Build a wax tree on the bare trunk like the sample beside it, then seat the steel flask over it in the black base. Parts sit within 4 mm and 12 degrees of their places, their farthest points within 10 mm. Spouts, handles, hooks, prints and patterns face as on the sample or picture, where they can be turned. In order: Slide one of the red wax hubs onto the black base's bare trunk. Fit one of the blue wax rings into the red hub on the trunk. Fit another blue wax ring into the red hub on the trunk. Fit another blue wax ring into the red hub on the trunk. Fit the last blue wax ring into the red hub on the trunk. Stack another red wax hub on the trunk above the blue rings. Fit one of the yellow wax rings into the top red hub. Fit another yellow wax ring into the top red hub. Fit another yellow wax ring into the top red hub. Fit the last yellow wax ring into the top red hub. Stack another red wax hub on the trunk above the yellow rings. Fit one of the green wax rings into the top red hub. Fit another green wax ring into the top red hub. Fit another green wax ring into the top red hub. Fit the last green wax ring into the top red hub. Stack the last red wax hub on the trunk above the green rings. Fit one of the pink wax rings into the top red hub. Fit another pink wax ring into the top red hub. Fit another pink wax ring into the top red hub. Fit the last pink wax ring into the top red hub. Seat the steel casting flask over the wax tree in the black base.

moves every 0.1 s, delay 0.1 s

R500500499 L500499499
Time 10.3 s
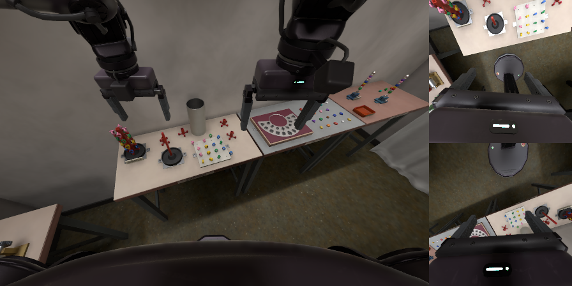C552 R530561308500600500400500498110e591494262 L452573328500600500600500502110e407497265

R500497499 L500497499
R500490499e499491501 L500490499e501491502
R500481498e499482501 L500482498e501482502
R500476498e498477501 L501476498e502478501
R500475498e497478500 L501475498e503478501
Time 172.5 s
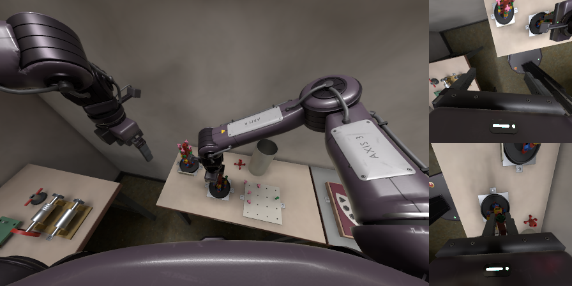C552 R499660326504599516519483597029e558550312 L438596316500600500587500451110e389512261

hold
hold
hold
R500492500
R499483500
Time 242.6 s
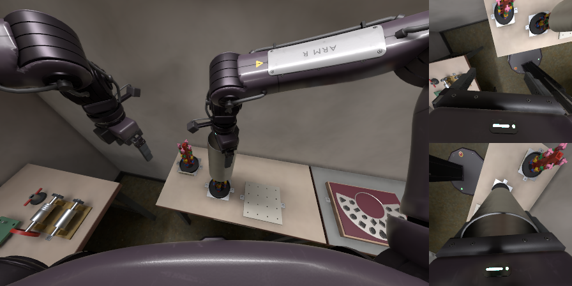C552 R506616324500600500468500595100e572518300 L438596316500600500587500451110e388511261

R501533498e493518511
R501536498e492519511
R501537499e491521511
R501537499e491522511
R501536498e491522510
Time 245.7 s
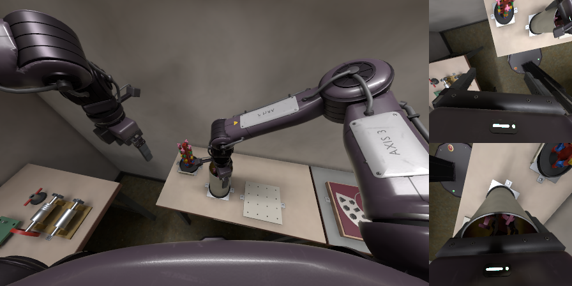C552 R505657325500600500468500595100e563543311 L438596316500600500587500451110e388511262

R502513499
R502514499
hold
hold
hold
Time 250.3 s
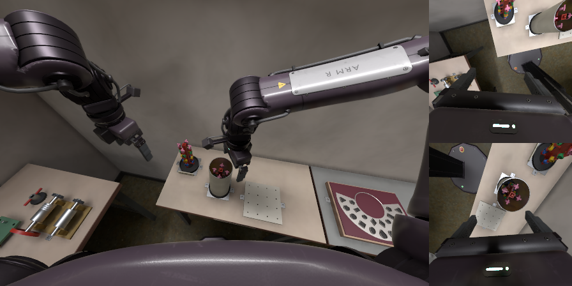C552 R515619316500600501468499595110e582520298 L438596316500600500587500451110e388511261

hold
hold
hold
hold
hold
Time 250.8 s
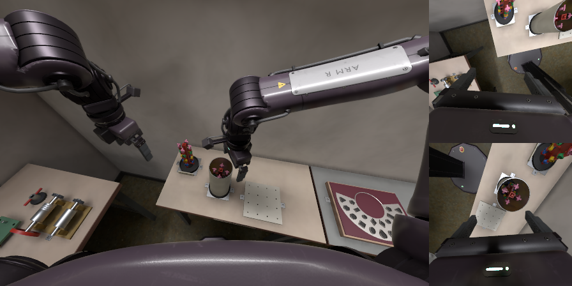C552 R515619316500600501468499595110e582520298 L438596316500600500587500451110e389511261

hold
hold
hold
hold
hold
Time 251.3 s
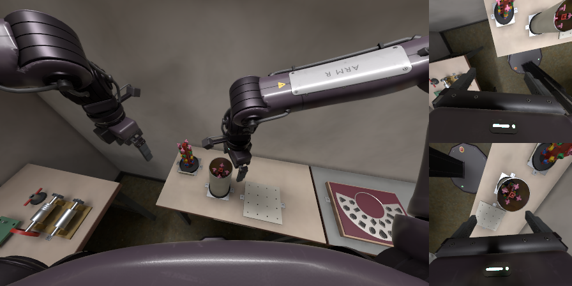C552 R515619316500600501468499595110e582520298 L438596316500600500587500451110e389511261

done
